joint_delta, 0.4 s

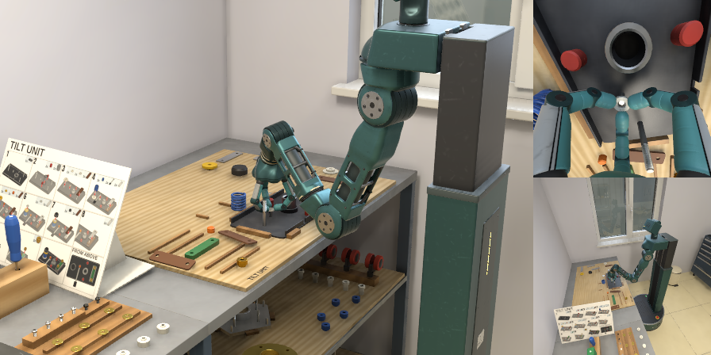R joints 13 17 121 -19 -101 -161, 456 -126 815, 0 -1 -100, -74 67 0, 18, tips 0 -18 137, 15 9 136, -14 8 136. Torso joints 559. Base. Camera -614 1667 1629, 49 -81 -33, -86 -52 0

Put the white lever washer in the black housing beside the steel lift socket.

R498494495500509505485t500503499i496496497m504497497 B500500500
